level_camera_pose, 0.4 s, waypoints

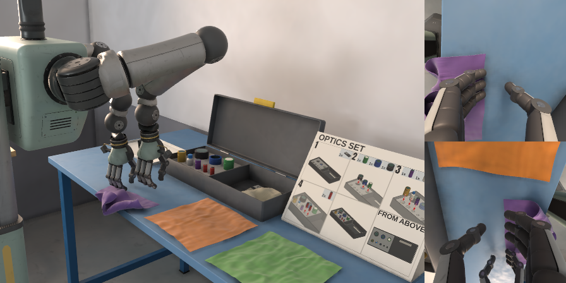R -179 569 1368, 8 99 9, -64 12 -76, 33, tips 0 -26 145, 23 25 147, 0 25 147, -23 25 147. L -300 625 1470, 8 99 10, 61 -13 78, 33, tips 0 26 145, 23 -25 147, 0 -25 147, -23 -24 146. Base. Camera 647, 1 30 95, 100 -2 0
R455642592508599509436512424033t500500500i500500500m500500500r500500500 L425656617508599510561487578033t500500500i500500500m500500500r500500500 B500500500

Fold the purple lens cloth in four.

R457643593508599510439513422033t500501500 L425657618509599510561487578033i500499500 B500501500
